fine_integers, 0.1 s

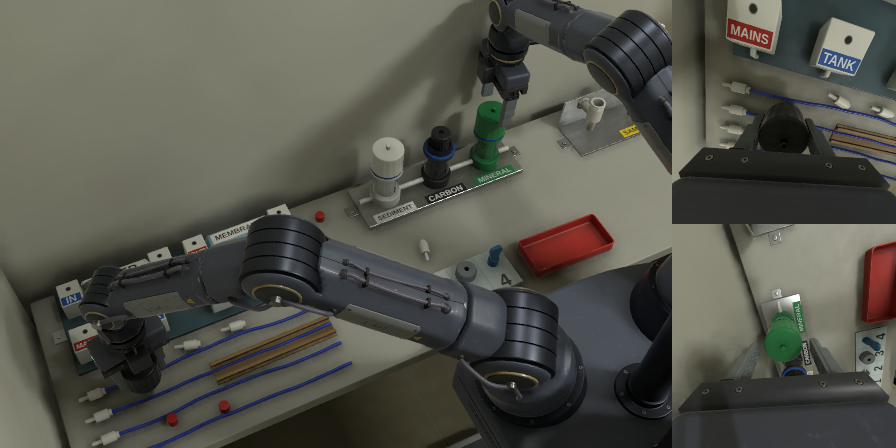R 549 -83 166, -1 0 -100, -99 14 0, 72. L 356 675 62, 0 0 -100, 18 -98 0, 57. Base. Camera -337 638 1281, 55 -24 -80, -41 -91 0
54938,-8250,16649,20567,-23666,-12,7238,35551,67512,6170,31289,2814,-18,5742,0,0,0

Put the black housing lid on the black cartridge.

53257,-10097,20700,22504,-21928,-58,6038,36101,65759,11754,31210,3495,-31,4744,2,-1,-1
